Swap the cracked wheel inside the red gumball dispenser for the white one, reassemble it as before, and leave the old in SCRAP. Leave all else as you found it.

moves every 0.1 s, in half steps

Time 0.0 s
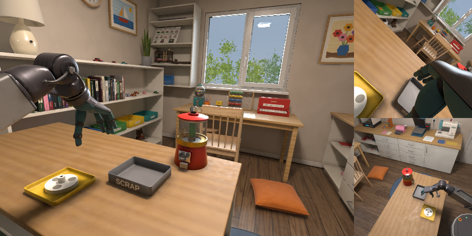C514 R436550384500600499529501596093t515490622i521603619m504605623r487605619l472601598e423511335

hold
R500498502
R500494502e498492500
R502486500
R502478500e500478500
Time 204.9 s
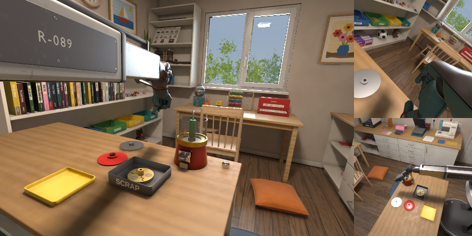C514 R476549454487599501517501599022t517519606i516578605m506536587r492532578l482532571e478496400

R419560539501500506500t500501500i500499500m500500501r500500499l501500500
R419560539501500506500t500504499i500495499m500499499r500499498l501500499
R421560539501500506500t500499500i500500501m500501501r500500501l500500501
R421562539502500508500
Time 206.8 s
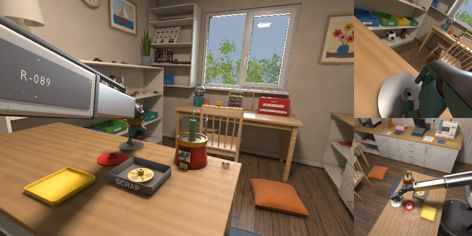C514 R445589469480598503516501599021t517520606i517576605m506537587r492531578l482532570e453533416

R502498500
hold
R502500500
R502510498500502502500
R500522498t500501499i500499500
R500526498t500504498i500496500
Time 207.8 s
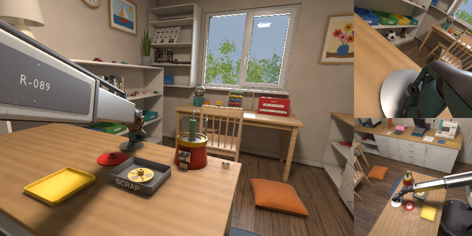C514 R445594469479598503517501599009t517528604i518568605m506537587r492531578l482532570e453538415

Rt500497500i500498499
Rt500502498i501493497m500498497r500499497l501500498
Rt500508497i502490495m500498496r500499496l502499496
Rt501511496i502490495m500498496r500499496
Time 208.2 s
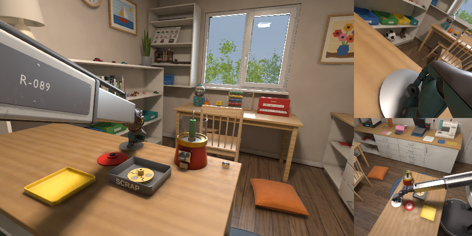C514 R445595468479598503517501599008t518527603i518565604m506535584r492531576l482532568e453538415

Rt501512496i502488495m500498496r500499496l502499496
Rt501512495i502487494m500498496r500499496l502499496
Rm500499496r500499496l501499496
R502500500502500500500t500511495i502488494m500499496r500499496l501499496
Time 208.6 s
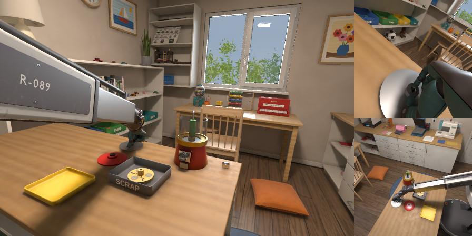C514 R445594468479598503517501599006t518528604i518565605m507533580r492529572l484530563e453538415

Rt500507497i502492497m500499496r500499496l501500497
Rt499505498i501494498m500499496r500499496l501500497
Rm500499496r500499496
Ri501493497m500499496r500499496l500501498
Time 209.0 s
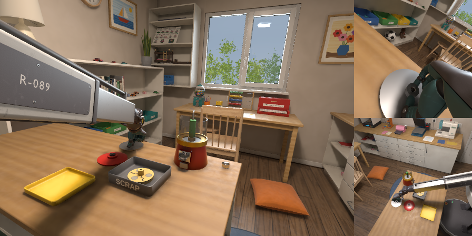C514 R445594468479598503517500599006t518528604i518566605m507532575r492528568l484530559e453538415

Rm500500496r500500496
hold
R502494500
R502480500
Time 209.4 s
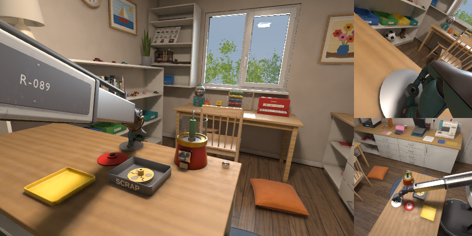C514 R445594468479598503517500599006t518528605i518566605m507532571r492528565l483531557e453538415

R504456499
R508430498m500500499r499501498
R517412492t500506497i501492497
R530400487t500507496i501491496
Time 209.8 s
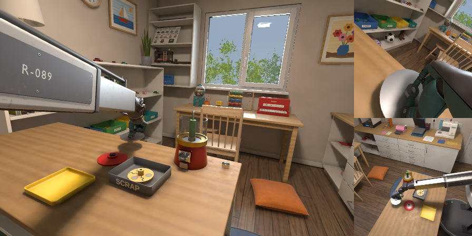C514 R446581468479598504517500599006t517528605i518566605m507532570r492529565l483531557e454526414

R543402480t501509496i502490495r500500498
R554410475t500510495i502488494
R567418468t501511494i503487493
R576430464t501512494
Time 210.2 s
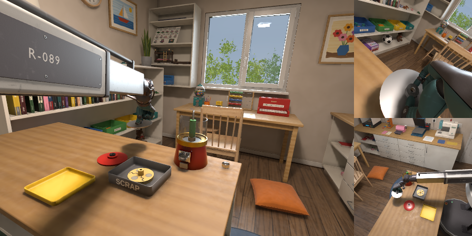C514 R459560462479598504517500599005t518528605i518565605m507532570r492529565l483531557e463510408

R584436462
R584440462
R586440462
R585440460
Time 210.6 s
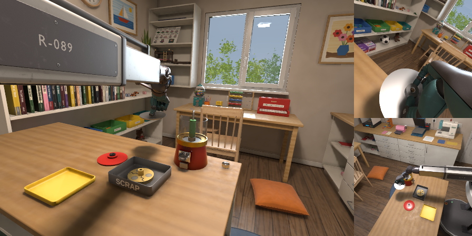C514 R476548454479598504517500599005t517528605i519565605m507532570r492529565l483531557e478499400

R583442461
R585440460
R586440462
R586440462
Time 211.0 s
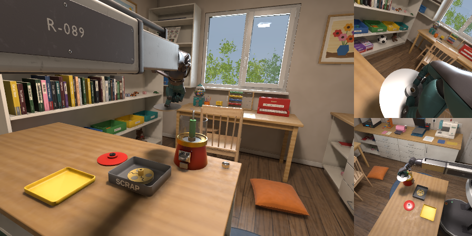C514 R494535445479598504516500599005t517528605i519565605m507532570r492529565l483531557e493488393

R586440462
R583442461
R582448463
R574468467t501512493i501488495
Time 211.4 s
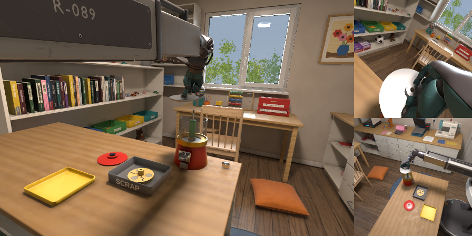C514 R511524437479598504516499599005t517528605i519565605m507532570r492529565l483531557e508478386

R561494472
R543524480
R526544490
R512544497
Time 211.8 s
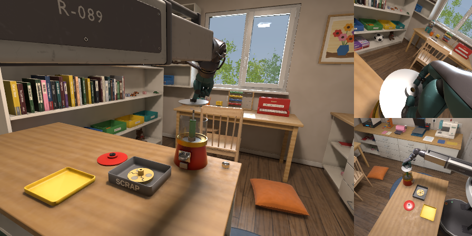C514 R519530433479598504516500599005t518528605i518565606m507532570r492529565l483531557e516481382

R504532499
R502514500
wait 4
R500500500
R498500500
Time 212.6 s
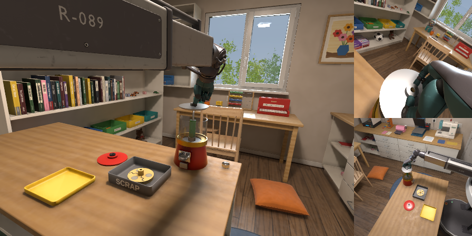C514 R519533433479598504516500599005t518528605i518565606m507532570r492529565l483531557e516485382

hold
hold
hold
R502500500
R504502501
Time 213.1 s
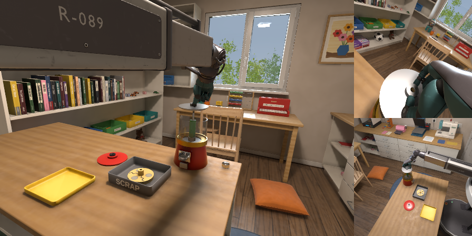C514 R519533433479598504516500599005t518528605i518565606m507532570r492529565l483531557e516485382

R504504501498500500500
R502506502
R500508500
R500510500
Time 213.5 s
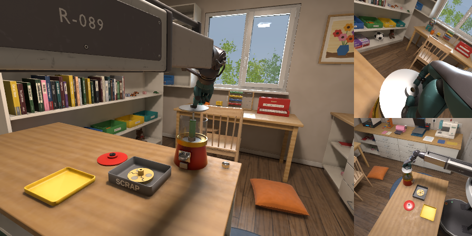C514 R519535433479598503516501599005t518528605i518565606m507532570r492529565l483531557e516486382

R502510500
R502510500
R500508500
R500508500
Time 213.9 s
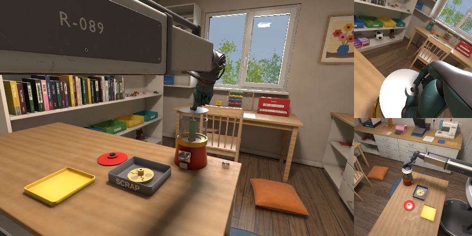C514 R519537433479598503516501599005t518528605i518565606m507532570r492529565l483531557e516488382

R500510500
R502510500
R500510500
R500510500
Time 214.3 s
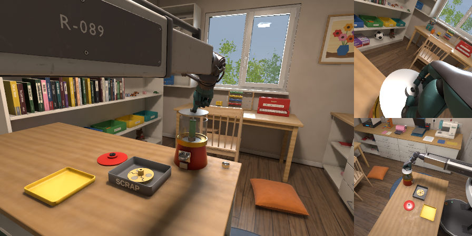C514 R520539433479598503516501599005t518528605i518566606m507532570r492529565l483531557e516490382

R500510500
R500510500
R500510500
R500510500
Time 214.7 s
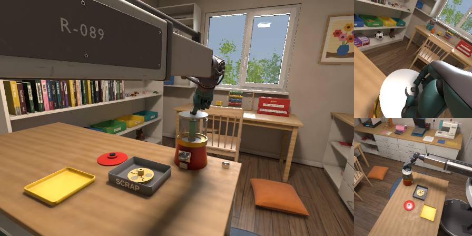C514 R520542433479598503516501599005t518528605i518566606m507532570r492529565l483531557e516492382

R500510500
R500510500
R500510500
R500510500
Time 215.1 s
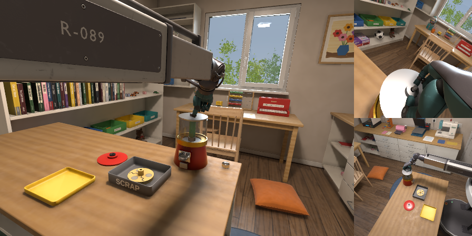C514 R519544433479598503516501599005t518528605i518566606m507532570r492529565l483531557e516494382

R502510500
R502510500
R500508500
R500504500
hold
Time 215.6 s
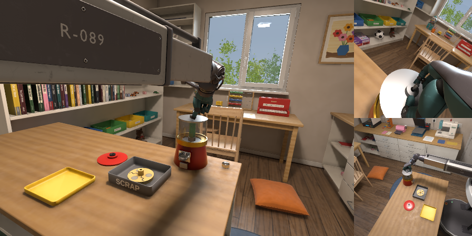C514 R519546433479598503516501599006t518528604i518567606m507532570r492529565l483531556e516495382

hold
Rt501508497i501492497r500500499l501500500
Rt500501499i500499499r500500499l501500500
Rt500499500i500501500r499500500l500500501
R500502500r499500500l500500501
Rt500498500i500501500r500500499
Rt500498500r500500499
R500500500t499495500i499504501
R502496502t499493501i499509500m500501507r500500503l500500502
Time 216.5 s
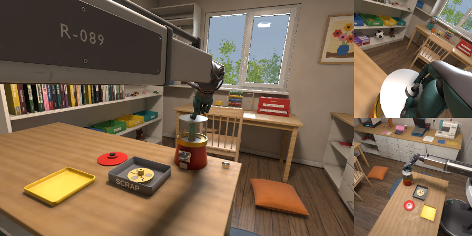C514 R519546433479598503516501599012t518524604i518570606m507532570r492529565l483531557e516495382

R502484502i499511499m500502509r500499506l500501509
R502466500t499497501i499507499m500503510r499502509l500500507
R500440500i499501500m500503509l500500506
R498422500t499498501i499500500m500502507r500501504l500501506
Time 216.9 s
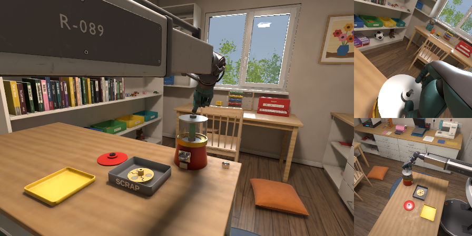C514 R520536433479598503517500599021t517520605i516578605m507535582r491530574l483531565e516489382

R490426500t500497501i500501500m500501505r500501503l500501506
R477444499500500498500r500501503
R455478500499500496500
R434510501499498496500m499501501l500501502
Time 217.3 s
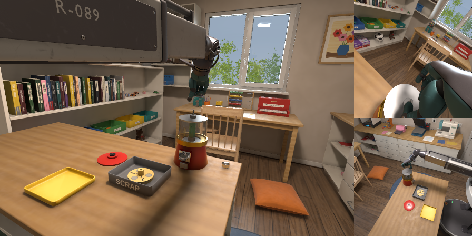C514 R513528433481598503516501599025t517517606i516579605m507536586r491531578l482532570e511480382

R418530498499500494500
R405540499501500494500m500500501
R401544498501500494500
R403544499499500494500
